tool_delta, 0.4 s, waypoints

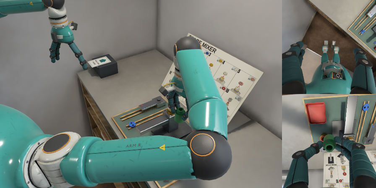R 120 520 551, 0 100 0, -50 0 87, 27, tips 0 -23 145, 12 21 146, -12 21 147. L -289 433 754, 0 100 0, 89 0 -45, 126, tips 0 75 145, 12 -74 147, -12 -74 147. Base. Camera 714, -2 62 78, 100 3 0

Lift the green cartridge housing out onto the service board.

R510470591500500499485t500512496i500492498m500490497 L500500500 B500500500
